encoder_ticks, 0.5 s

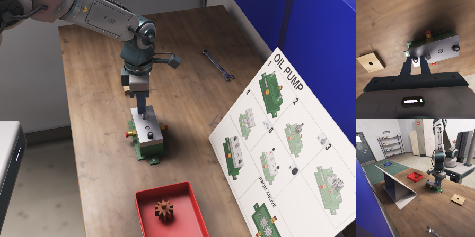R joints 0 32 36 107 -25 50 -133, 493 218 71, 0 -1 -100, 1 -100 1, 22. Torso joints 499. Camera 551 -626 830, 3 72 -69, 100 -4 1
2053,2409,2454,3261,1769,2616,535,22,499

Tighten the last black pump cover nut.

2082,2420,2493,3262,1742,2624,396,0,499
